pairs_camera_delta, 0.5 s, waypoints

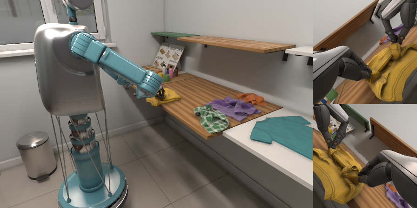R 32 -52 1317, 39 53 76, 48 -81 32, 0, tips 14 40 124, 22 50 126, 4 42 122. L -36 -99 1424, 61 69 40, -78 61 15, 0, tips 12 -41 125, 21 -47 124, 3 -52 126. Base. Camera 1328, -2 -91 -41

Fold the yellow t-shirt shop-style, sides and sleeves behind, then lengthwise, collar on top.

R: position x=-1 y=+1 z=+0 rotation rx=+0.7 ry=+0.3 rz=-0.6 thumb thumb_x=+6 thumb_y=+37 thumb_z=-21 index index_x=-5 index_y=-27 index_z=-15 middle middle_x=+1 middle_y=-5 middle_z=-3 | L: position x=+0 y=+2 z=+0 rotation rx=+0.4 ry=+0.5 rz=-1.3 thumb thumb_x=+8 thumb_y=-40 thumb_z=-21 index index_x=-4 index_y=+22 index_z=-13 middle middle_x=+3 middle_y=+14 middle_z=-8 | base forward=+0 left=+0 turn_left=+0.0
